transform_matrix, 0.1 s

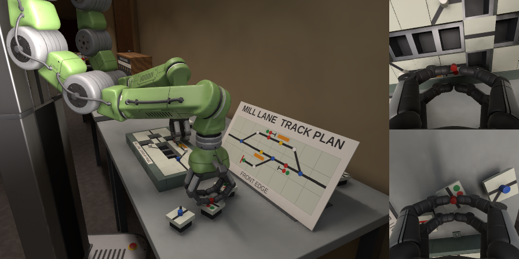R 473 -339 29, 0 0 -100, -96 -29 0, 8, tips 18 -13 130, 18 11 130, -18 7 130, -18 -6 130. L 395 19 45, 0 0 -100, -26 96 0, 14, tips 18 15 130, 18 -15 130, -18 -9 130, -18 9 130. Base. Camera 429 -902 423, 2 94 -34, 100 -3 -2
right matrix: 0.294 -0.956 -0.001 0.473 -0.956 -0.294 0.001 -0.339 -0.001 0.001 -1.000 0.029; gripper: 0.008; thumb: 0.018 -0.013 0.130; index: 0.018 0.011 0.130; middle: -0.018 0.007 0.130; ring: -0.018 -0.006 0.130
left matrix: -0.965 -0.263 0.002 0.395 -0.263 0.965 -0.002 0.019 -0.001 -0.002 -1.000 0.045; gripper: 0.014; thumb: 0.018 0.015 0.130; index: 0.018 -0.015 0.130; middle: -0.018 -0.009 0.130; ring: -0.018 0.009 0.130
base: 0.000 0.000 0.000

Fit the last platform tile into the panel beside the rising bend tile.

right matrix: 0.286 -0.958 -0.001 0.473 -0.958 -0.286 0.001 -0.337 -0.002 0.001 -1.000 0.041; gripper: 0.000; thumb: 0.018 -0.006 0.127; index: 0.018 0.002 0.125; middle: -0.018 0.000 0.125; ring: -0.018 0.000 0.125
left matrix: -0.965 -0.264 0.002 0.403 -0.264 0.965 -0.001 0.032 -0.002 -0.002 -1.000 0.065; gripper: 0.024; thumb: 0.018 0.020 0.130; index: 0.018 -0.021 0.130; middle: -0.018 -0.019 0.130; ring: -0.018 0.019 0.130
